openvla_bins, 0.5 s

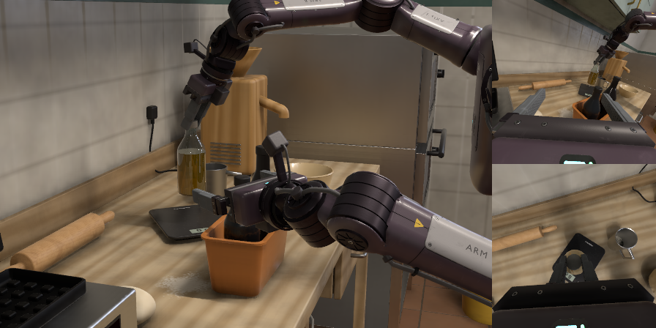R -124 -94 1467, -43 78 45, 50 -20 84, 27. L -18 35 992, -51 -13 85, 85 -22 48, 110. Camera 502, 0 -97 -23

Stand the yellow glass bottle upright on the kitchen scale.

122 155 160 127 126 128 0 128 128 128 128 128 128 255
